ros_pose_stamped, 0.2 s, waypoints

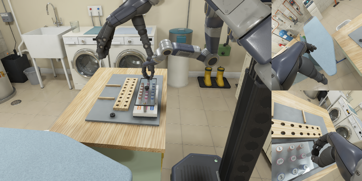R 421 -224 109, 1 0 -100, 79 -62 1, 21, tips 15 28 124, 24 63 125, 5 64 125, -10 43 56, -22 41 51. L 419 362 471, 0 0 -100, -100 0 0, 96, tips 15 12 123, 21 -106 124, 4 -106 125, -13 -107 122, -28 -104 102. Base. Camera 321 817 627, 15 -85 -50, -99 -15 -5
right_pose: {position: {x: 0.4209, y: -0.2240, z: 0.1087}, orientation: {x: 0.900, y: 0.437, z: 0.005, w: 0.002}}
right_gripper: {position: 0.0207}
right_thumb: {thumb_x: 0.0146, thumb_y: 0.0276, thumb_z: 0.1239}
right_index: {index_x: 0.0240, index_y: 0.0628, index_z: 0.1247}
right_middle: {middle_x: 0.0049, middle_y: 0.0637, middle_z: 0.1253}
right_ring: {ring_x: -0.0105, ring_y: 0.0429, ring_z: 0.0558}
right_little: {little_x: -0.0220, little_y: 0.0415, little_z: 0.0509}
left_pose: {position: {x: 0.4195, y: 0.3622, z: 0.4713}, orientation: {x: 0.707, y: -0.707, z: 0.000, w: 0.002}}
left_gripper: {position: 0.0960}
left_thumb: {thumb_x: 0.0151, thumb_y: 0.0120, thumb_z: 0.1231}
left_index: {index_x: 0.0211, index_y: -0.1057, index_z: 0.1242}
left_middle: {middle_x: 0.0040, middle_y: -0.1062, middle_z: 0.1253}
left_ring: {ring_x: -0.0125, ring_y: -0.1069, ring_z: 0.1215}
left_little: {little_x: -0.0281, little_y: -0.1044, little_z: 0.1022}
base: {forward: 0.0000, left: 0.0000, turn_left: 0.000}

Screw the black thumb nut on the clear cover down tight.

right_pose: {position: {x: 0.4201, y: -0.2251, z: 0.1083}, orientation: {x: 0.882, y: 0.472, z: -0.002, w: 0.001}}
right_gripper: {position: 0.0250}
right_thumb: {thumb_x: 0.0141, thumb_y: 0.0256, thumb_z: 0.1239}
right_index: {index_x: 0.0239, index_y: 0.0663, index_z: 0.1247}
right_middle: {middle_x: 0.0039, middle_y: 0.0672, middle_z: 0.1253}
right_ring: {ring_x: -0.0107, ring_y: 0.0432, ring_z: 0.0557}
right_little: {little_x: -0.0215, little_y: 0.0411, little_z: 0.0512}
left_pose: {position: {x: 0.4199, y: 0.3624, z: 0.4710}, orientation: {x: 0.707, y: -0.707, z: 0.000, w: 0.001}}
base: {forward: 0.0004, left: 0.0006, turn_left: 0.000}
